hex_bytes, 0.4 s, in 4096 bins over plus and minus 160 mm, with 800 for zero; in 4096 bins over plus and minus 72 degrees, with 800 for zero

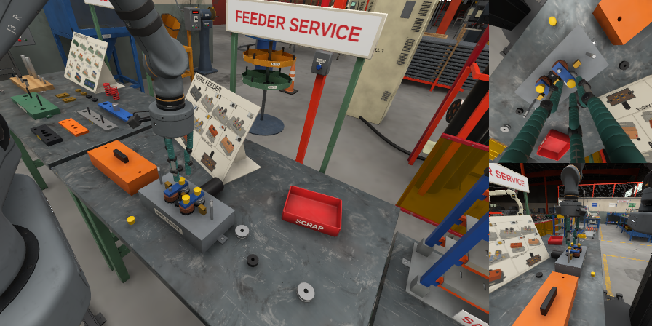R -156 426 515, 0 100 0, -80 0 60, 32. Base. Camera 1385, 4 60 80, 100 -7 0

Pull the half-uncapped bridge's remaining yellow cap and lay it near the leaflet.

7E17F7935800800800BFA800800800
